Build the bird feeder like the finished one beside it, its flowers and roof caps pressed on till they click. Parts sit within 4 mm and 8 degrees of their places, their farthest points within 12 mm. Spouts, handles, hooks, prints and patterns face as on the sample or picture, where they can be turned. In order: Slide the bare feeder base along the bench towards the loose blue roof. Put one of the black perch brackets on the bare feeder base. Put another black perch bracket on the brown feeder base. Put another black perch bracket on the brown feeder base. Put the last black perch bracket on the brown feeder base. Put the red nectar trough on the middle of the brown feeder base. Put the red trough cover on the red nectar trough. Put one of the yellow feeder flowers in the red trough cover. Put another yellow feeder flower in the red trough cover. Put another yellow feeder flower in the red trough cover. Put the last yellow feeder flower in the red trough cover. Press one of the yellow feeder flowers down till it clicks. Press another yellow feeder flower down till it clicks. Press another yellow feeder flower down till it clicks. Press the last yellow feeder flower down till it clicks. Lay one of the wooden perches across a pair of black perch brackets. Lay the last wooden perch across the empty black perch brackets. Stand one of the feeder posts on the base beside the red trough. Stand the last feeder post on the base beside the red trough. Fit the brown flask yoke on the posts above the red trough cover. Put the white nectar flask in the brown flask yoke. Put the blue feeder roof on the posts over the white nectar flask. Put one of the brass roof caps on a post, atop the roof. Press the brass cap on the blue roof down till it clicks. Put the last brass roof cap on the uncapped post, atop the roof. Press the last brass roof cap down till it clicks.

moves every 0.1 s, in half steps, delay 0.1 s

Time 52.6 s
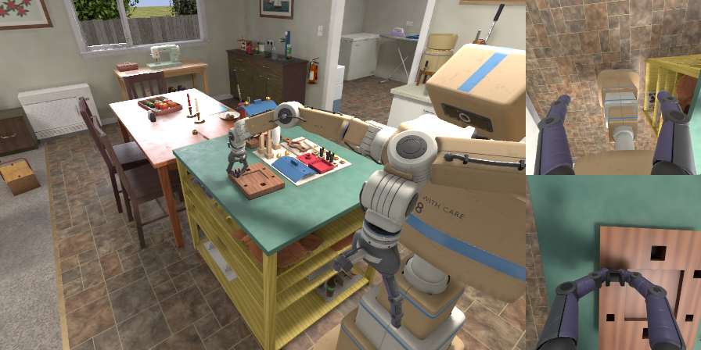C532 R467683540491597522587497550007t500488643i500511644e524594497 L548629342500600500447500585126t500575646i500426647e605555331

hold
R504494495
hold
Rt500519490i500472485
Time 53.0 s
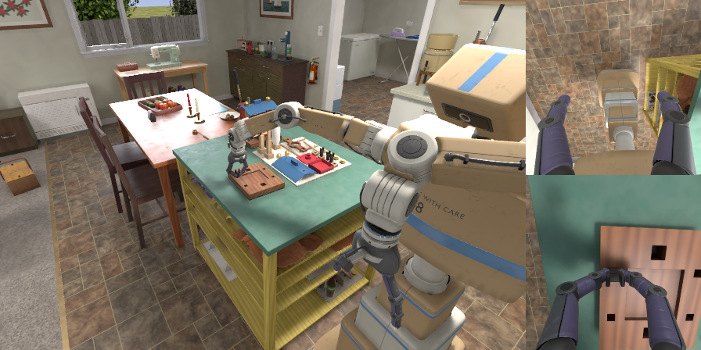C532 R467683540491597522587497550007t500488643i500512644e524594497 L548629342500600500447500585126t500575646i500426647e605556331

Rt500510496i500486494
R503496497t500499500i500499500
Rt500498500i500502500
R505494498t500496500i500503500
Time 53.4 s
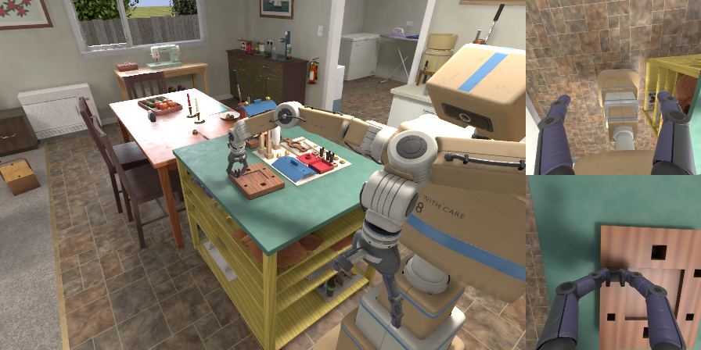C532 R467683539491597522587497550009t500487644i500513644e524594497 L548629342500600500447500585126t500575646i500426647e605556331

R505494498t500488501i500511501
Rt500487501i500514501
Rt500490501i500511501
Rt500496501i500506501
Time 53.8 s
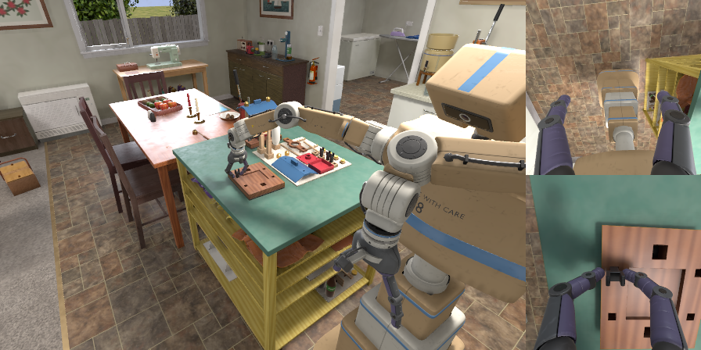C532 R467683539491597521587497550030t500476645i500522645e524594497 L548630342500600500447500585126t500575646i500426647e605556331

Rt500498501
hold
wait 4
R505490498
R505478498
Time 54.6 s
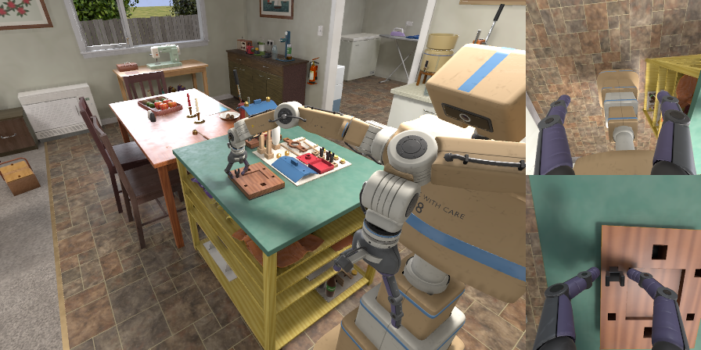C532 R467683539491597521587497550041t500471646i500528646e524594497 L548629342500600500447500585126t500575646i500426647e605556331

R506456500
R510436502
R532430511e518440509
R563434525
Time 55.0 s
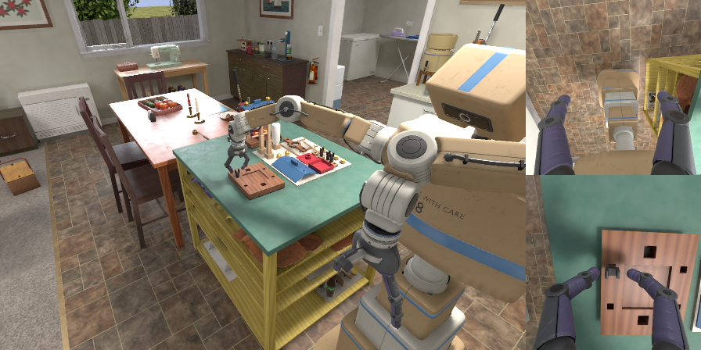C532 R468673540491597521586497550041t500471646i500528646e525588498 L548630342500600500447500585126t500575646i500426647e605556331

R588450539500500500500
R596466545500498500500
R600478546502498501500
R601482544502498501500
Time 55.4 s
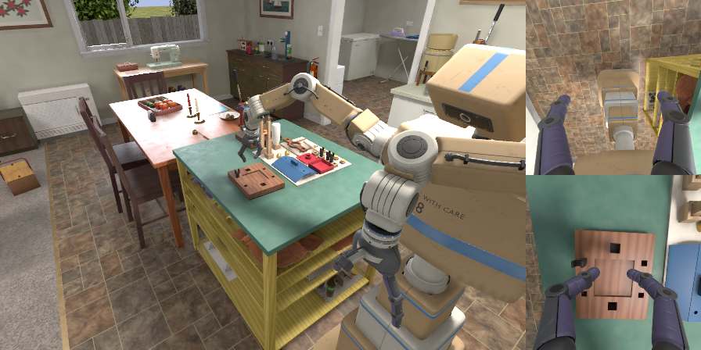C532 R485665548490597521586498551041t500471646i500528646e538573507 L549629342500600500447500585126t500575646i500426647e605556331

R599484543
R600488546500498500500
R602492547
R602494547
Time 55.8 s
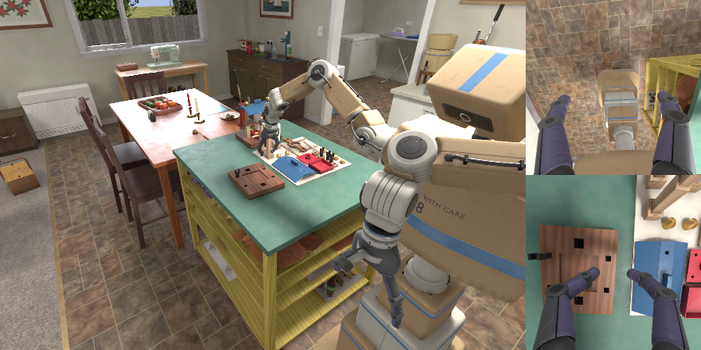C532 R506663558488597521585499552041t500471646i500528646e554565515 L549630342500600500447500585126t500575646i500426647e605556331

R600494546501498498500
R598496545500498500500
R598498545
R602498547500498500500
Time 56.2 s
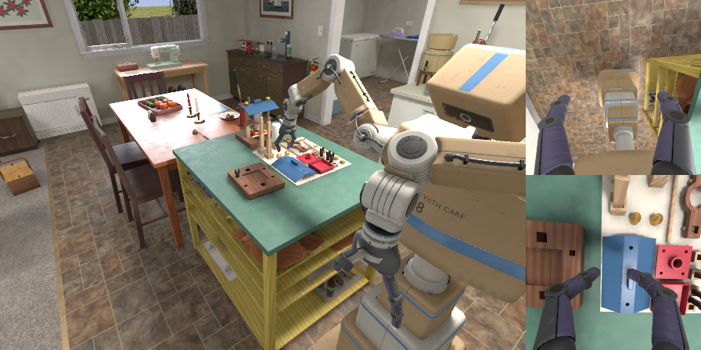C532 R526662568488597521585499553041t500471646i500528646e567561518 L549630342500600500447500585126t500575646i500426647e605556331

R600498546
R598500545502498501500
R598504545
R600504546500498500500
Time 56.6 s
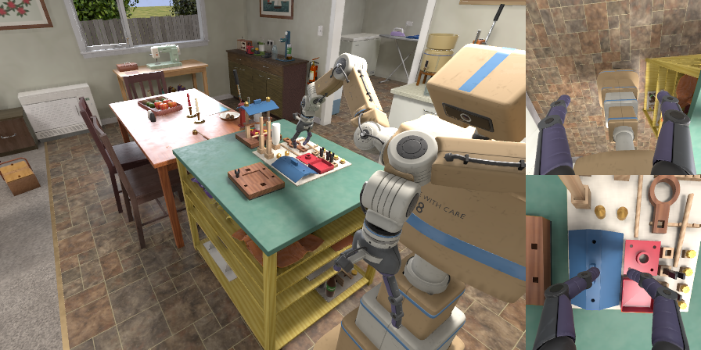C532 R546663578487597522584499555041t500471646i500528646e578560521 L549630342500600500447500585126t500575646i500426647e605556331

R600506546500498500500e551524518
R598508545
R589510542
R576510536500498500500
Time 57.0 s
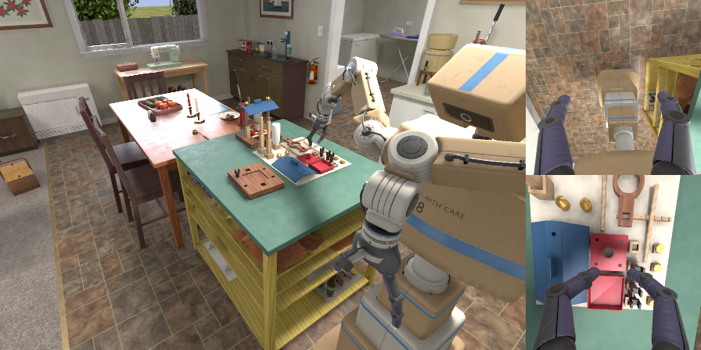C532 R567665588486597521583500555041t500471646i500528646e589564524 L549630342500600500447500585126t500575646i500426647e605556331

R551512522
R530514512
R516512504502500501500
R506506502
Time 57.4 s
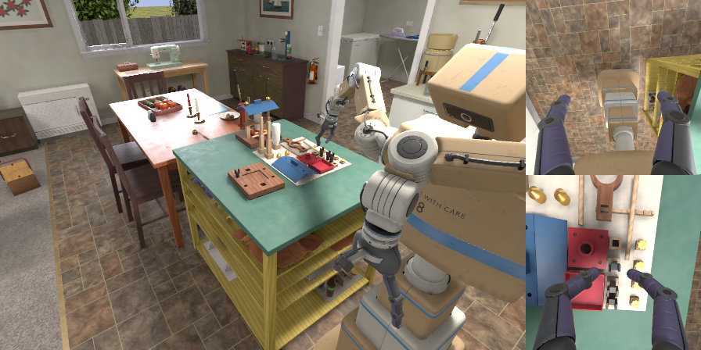C532 R576669592486597521583500556041t500471646i500528646e594570526 L549630342500600500447500585126t500575646i500426647e605556331

R503502499
hold
hold
hold
hold
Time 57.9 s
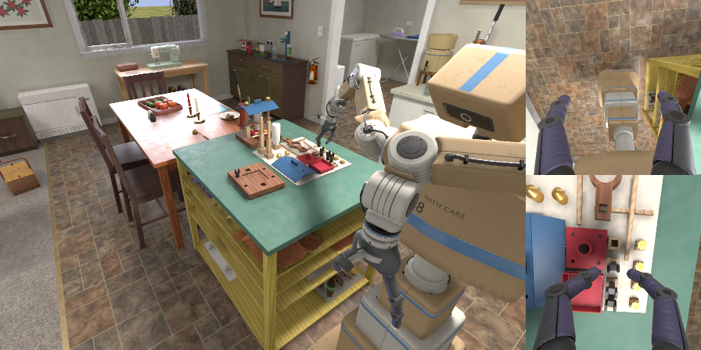C532 R576670592485597521583500556041t500471646i500528646e595571527 L549630342500600500447500585126t500575646i500426647e605556331

hold
R500498500
hold
R501498498
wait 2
R503514499500498500500t500505500i500496500
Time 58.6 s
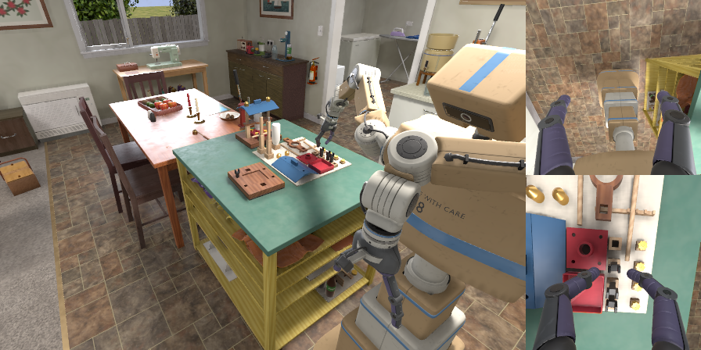C532 R576670592485597521583500556041t500471646i500528646e595571527 L549630342500600500447500585126t500575646i500426647e605556331

R504530501500496500500
R502534501t500505500i500496500
R504526500t500504500i500496500
R503514499t500504500i500496500
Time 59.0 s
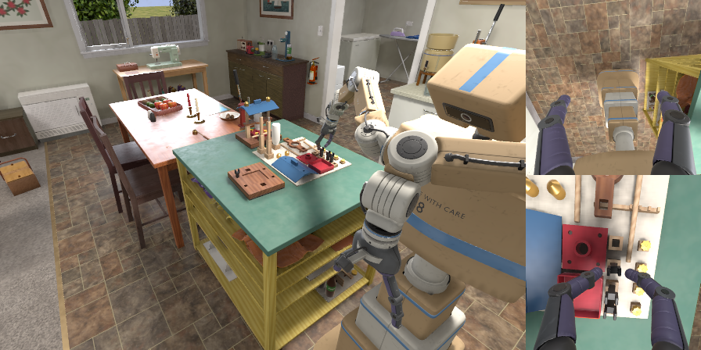C532 R576675592485597521582500558032t500476646i500525646e595574528 L549630342500600500447500585126t500575646i500426647e605556331

R503506499t500504500i500496500
R503502499t500504500i500496500
Rt500504500i500496500
Rt500504500i500496500
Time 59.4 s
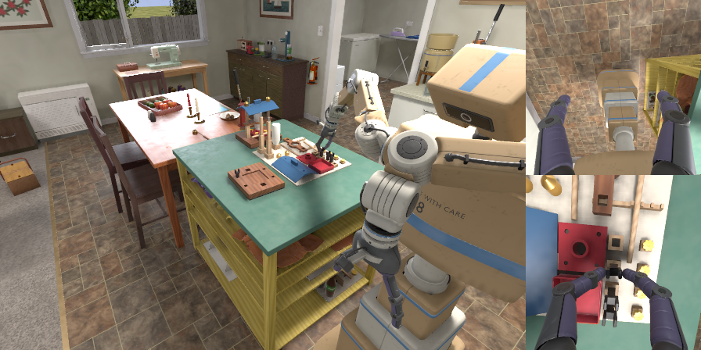C532 R576678592485597521582500558023t500481646i500520646e595576529 L549630342500600500447500585126t500575646i500426647e605556331

Rt500504498i500494498
Rt500513494i500480491
Rt500522489i500467483
R503494499t500524488i500464480
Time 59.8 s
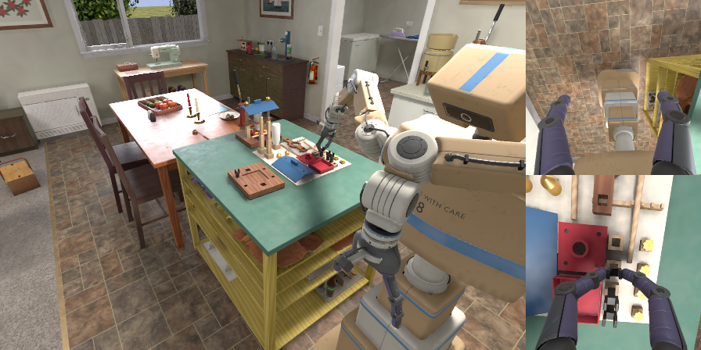C532 R576678592485597521582500558017t500484645i500518646e595576529 L549630342500600500447500585126t500575646i500426647e605556331

R503482499t500524488
R501468498
R490450492
R474440485500502500500
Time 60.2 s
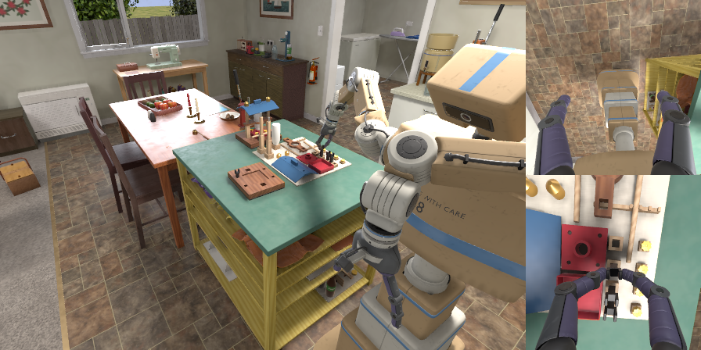C532 R576674592485597521582500558016t500485645i500517645e594574528 L549630342500600500447500585126t500575646i500426647e605556331

R444446474
R415460460499502502500
R400472454499504502500
R396478453
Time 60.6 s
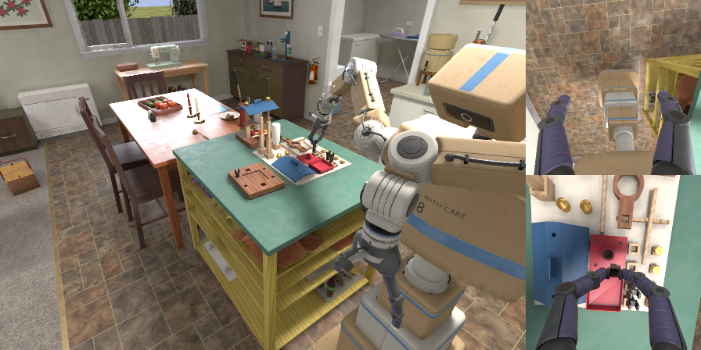C532 R562664586485597522583500556016t500485645i500517645e589564524 L549630342500600500447500585126t500575646i500426647e605556331

R399484451498504499500e451488489
R399486451
R397490451499502502500
R396492453499502502500
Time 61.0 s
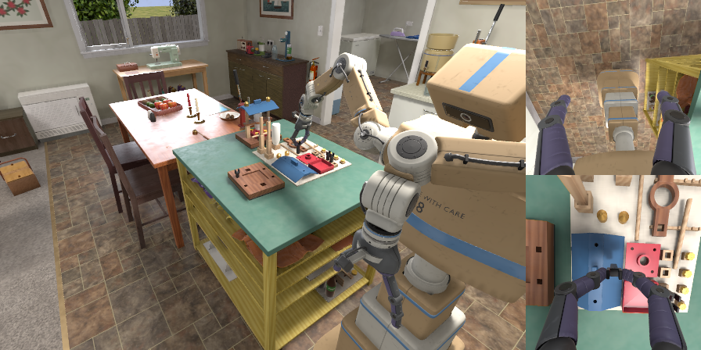C532 R539661576487597522584499554016t500485645i500517645e578560521 L549630342500600500447500585126t500575646i500426647e605556331

R398496453499504502500
R396500453
R396504453500504500500
R400510454
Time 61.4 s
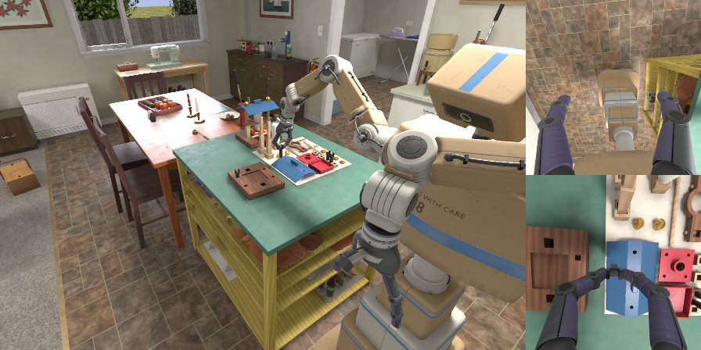C532 R517661566487597522585500552016t500485645i500517645e565561518 L548630342500600500447500585126t500575646i500426647e605556331

R417516461499502502500
R437522469501502503500
R462524481
R484520492
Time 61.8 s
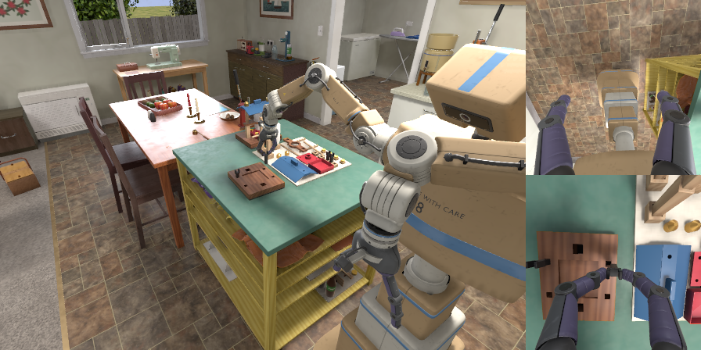C532 R500666558488597522587499550016t500485645i500517645e552568516 L548630342500600500447500585126t500575646i500426647e605556331

R497512497499500502500
R501506498
R503500499
hold
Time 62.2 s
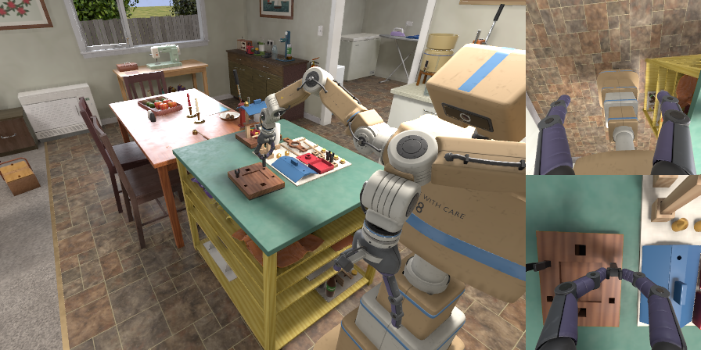C532 R499669558487597522587500550016t500485645i500517645e550571516 L549629342500600500447500585126t500575646i500426647e605556331

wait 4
R504494500
hold
hold
hold
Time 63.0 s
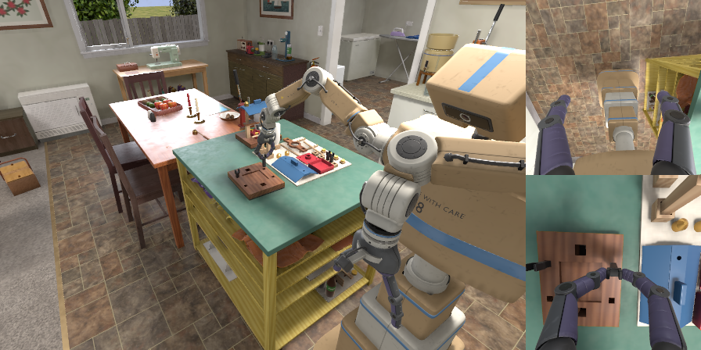C532 R499669558487597522587500550016t500485645i500517645e550570516 L548630342500600500447500585126t500575646i500426647e605556331

R504498500
R503502497
R503504497503502499500
R503506499
R503508499
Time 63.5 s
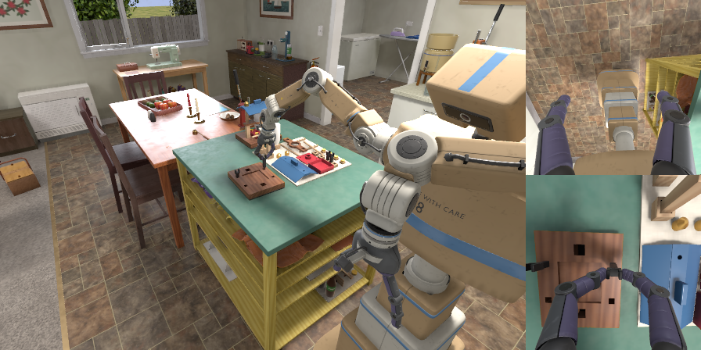C532 R499670558488597523587499549016t500485645i500517645e550571516 L549629342500600500447500585126t500575646i500426647e605556331

R503508499
R504508500
R504508500
R505510498
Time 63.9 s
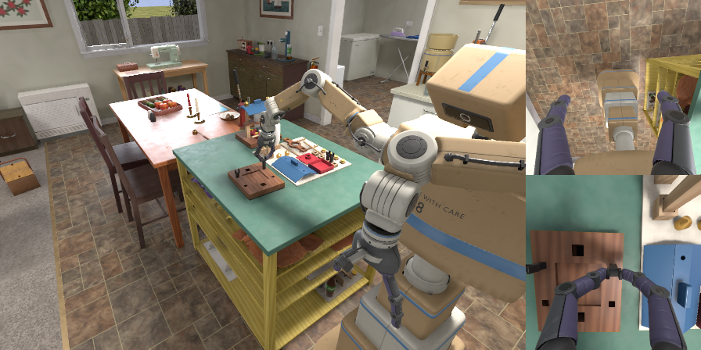C532 R499672558488596523587499549016t500485645i500517645e549572516 L549629342500600500447500585126t500575646i500426647e605556331

R505514498
R504518500
R504514501
R504510500
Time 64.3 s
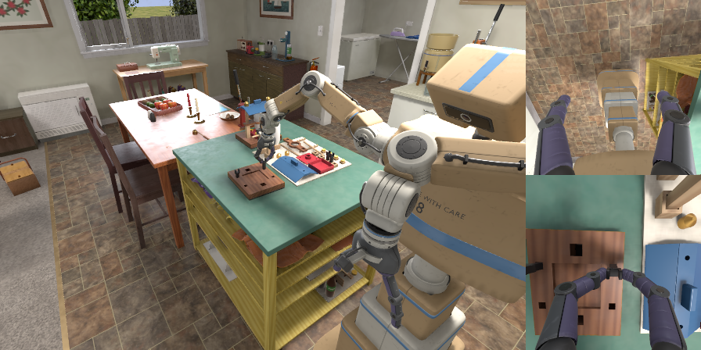C532 R499675558488597523587499549016t500485645i500517645e548574517 L548630342500600500447500585126t500575646i500426647e605556331

R505508498
R504510500
R504510500
R504510500
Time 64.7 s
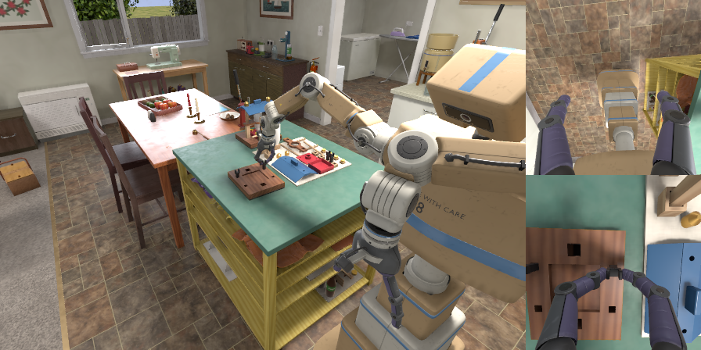C532 R499677558488596523587499549016t500485645i500517645e548576517 L549629342500600500447500585126t500575646i500426647e605556331

R504510500
R505510498
R505512498498500499500
R507518498
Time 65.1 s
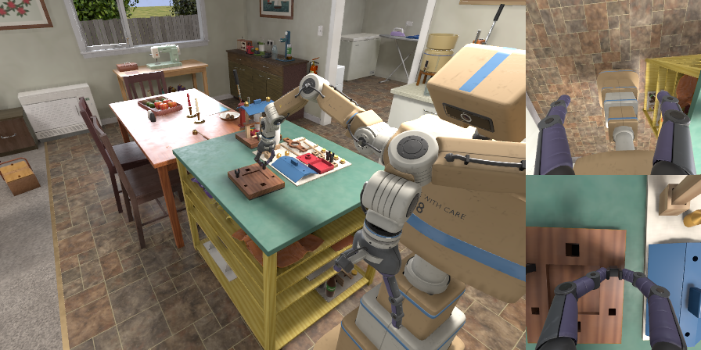C532 R499679558488596524587499549016t500485645i500517645e548577518 L549629342500600500447500585126t500575646i500426647e605556331

R507520498
R502498501500500500500
R503496499
hold
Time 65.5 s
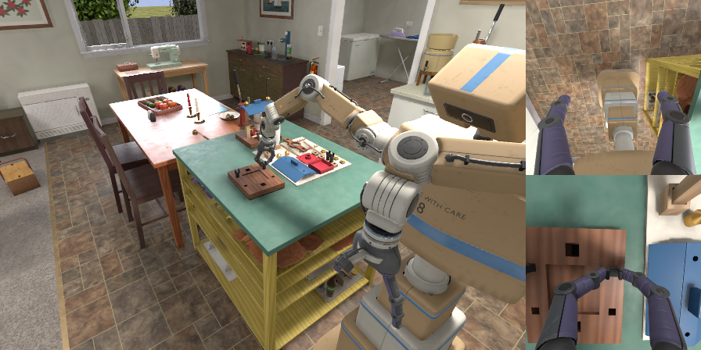C532 R499679558488596523587499549016t500484645i500517645e547578518 L549630342500600500447500585126t500575646i500426647e605556332

R505498498
hold
hold
R505500498t500521490i500470485
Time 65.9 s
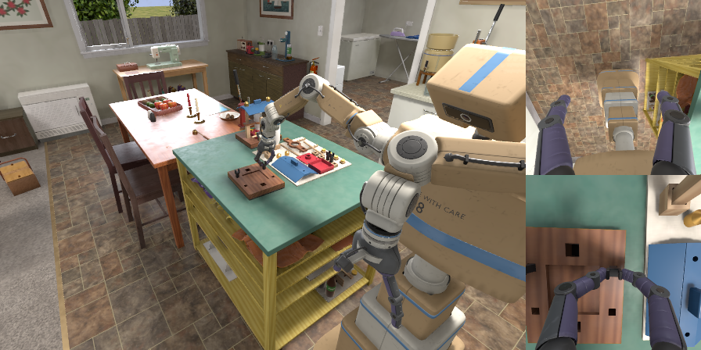C532 R499679558488596523587499549016t500484645i500517645e548577518 L549630342500600500447500585126t500575646i500426647e605556331

Rt500509496i500487495
R504500500t500499500i500501500
Rt500497500i500502500
R504498500t500496500i500504500
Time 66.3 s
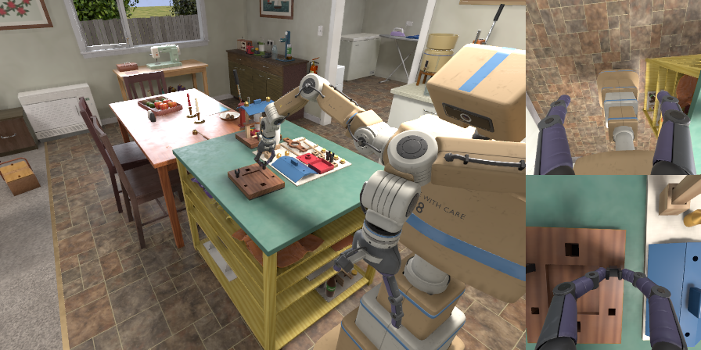C532 R499679558488596523587499549020t500482645i500518645e548577518 L549630342500600500447500585126t500575646i500426647e605556331

R503492499t500490501i500510501
R503482499500500500500t500490500i500509501
R505472498t500493500i500506501
R511458500t500498500
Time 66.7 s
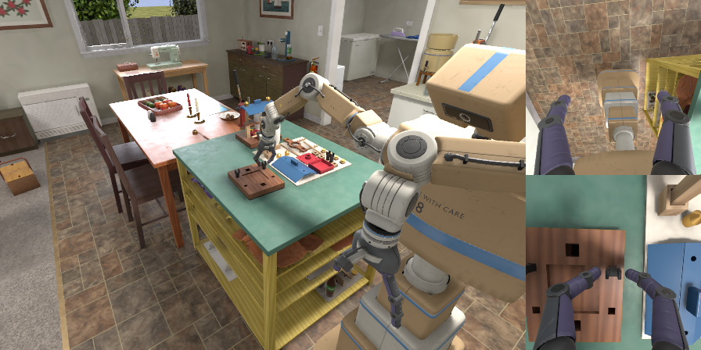C532 R499677558488597523587499549038t500472646i500527646e548576517 L548629342500600500447500585126t500575646i500426647e605556331

R524446505498498499500
R554452515494498498500
R584470522493498495500
R600482529491500494500
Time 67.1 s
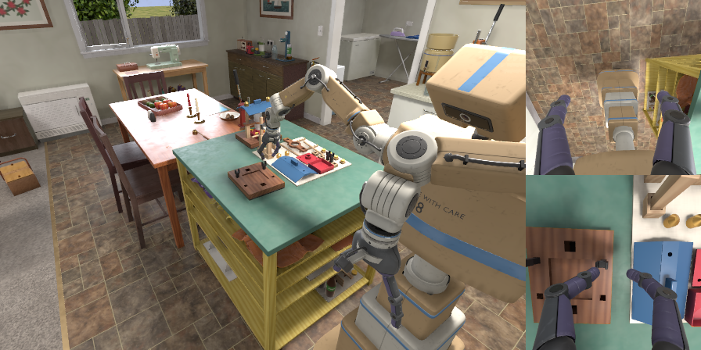C532 R506669560489597521587499550040t500471646i500527646e553569517 L548630342500600500447500585126t500575646i500426647e605556331

R604486530491500494500
R604488530491498496500
R601490527493498495500
R605492529491498494500
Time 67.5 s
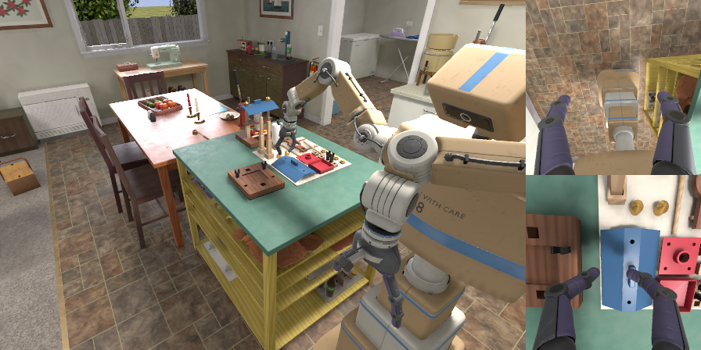C532 R528667566491599515586500551040t500471646i500527646e564563519 L549630342500600500447500585126t500575646i500426647e605556331

R600492529491498494500
R602492530493498495500
R602494530493500495500
R604496530491500494500
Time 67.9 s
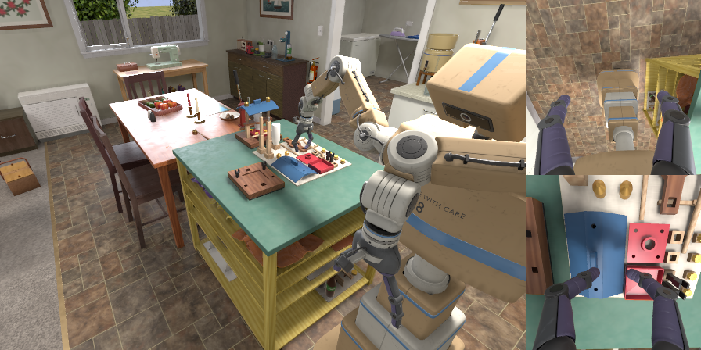C532 R549666572494599509585500552040t500471646i500527646e573562521 L549630342500600500447500585126t500575646i500426647e605556331

R602498530491498494500
R602498530493498495500
R599500528493500495500
R589504524493500495500
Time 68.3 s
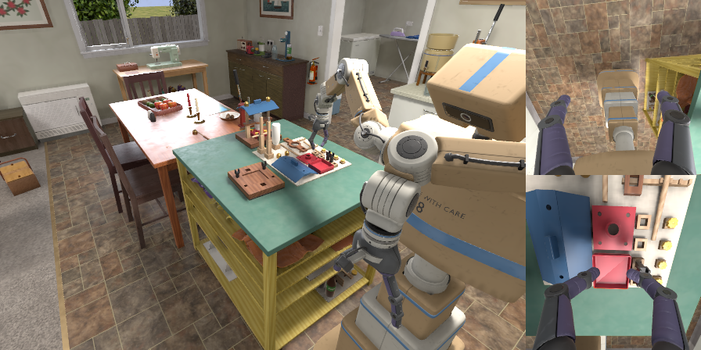C532 R570666579498600503585500553040t500471646i500527646e581564524 L549630342500600500447500585126t500575646i500426647e605556331

R570508519495498496500
R547510512
R524512505
R508510501
